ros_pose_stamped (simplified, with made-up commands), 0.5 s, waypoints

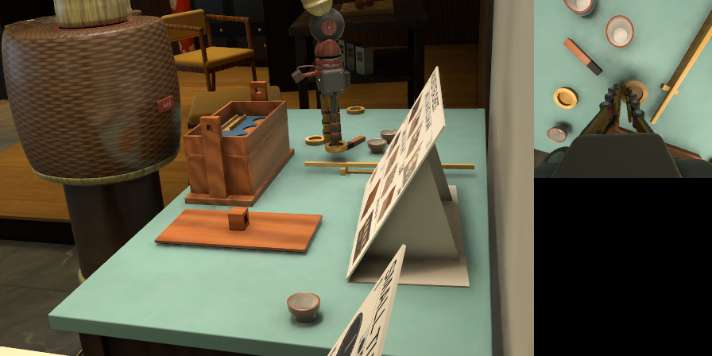R 513 263 836, 1 1 -100, 55 -84 -1, 9. Base. Camera 1029 -1159 1313, -42 84 -35, 90 42 -9
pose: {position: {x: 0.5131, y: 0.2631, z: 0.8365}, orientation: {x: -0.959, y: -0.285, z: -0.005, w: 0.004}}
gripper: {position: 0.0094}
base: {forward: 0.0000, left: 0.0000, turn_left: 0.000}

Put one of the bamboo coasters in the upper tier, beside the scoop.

pose: {position: {x: 0.4491, y: 0.2310, z: 0.9472}, orientation: {x: -0.844, y: -0.536, z: -0.001, w: 0.002}}
gripper: {position: 0.0067}
base: {forward: -0.0001, left: 0.0000, turn_left: 0.000}
